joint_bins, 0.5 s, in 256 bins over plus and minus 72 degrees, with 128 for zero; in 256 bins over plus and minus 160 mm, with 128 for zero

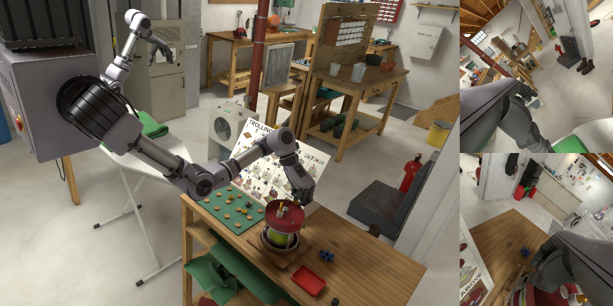R joints 36 11 68 -29 -98 77, 575 -470 158, 1 -1 -100, 2 -100 1, 10, tips 15 34 124, 22 59 125, 5 59 125, -11 40 66, -27 38 59. L joints 53 27 97 28 -112 3, 593 424 416, 0 0 -100, -100 0 0, 96, tips 15 12 123, 26 -105 124, 5 -106 125, -16 -106 122, -40 -102 103. Torso joints 804. Base. Camera -188 -869 805, 61 61 -51, 73 -68 7

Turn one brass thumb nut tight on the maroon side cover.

129 128 128 128 128 128 79 128 119 128 129 137 128 128 140 128 128 128 128 128 128 128 128 128 128 128 128 128 255 128 128 128 128 128 128 128 128 128 128 128 128 128 128 128 128 128 128 128
